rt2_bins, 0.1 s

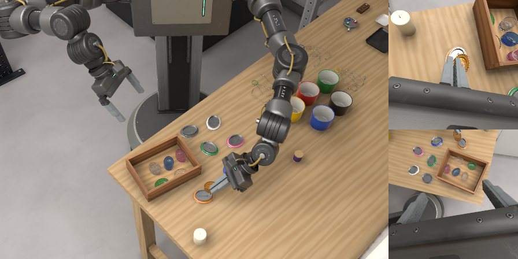R 554 -171 263, 25 51 -82, 90 -44 0, 110. L 736 76 55, 17 -68 -71, -98 -21 -4, 3. Camera 1392 -65 1258, -59 6 -80, 6 100 3

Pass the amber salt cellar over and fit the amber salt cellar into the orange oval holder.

0 128 128 128 128 128 128 1 130 124 124 128 128 128 254
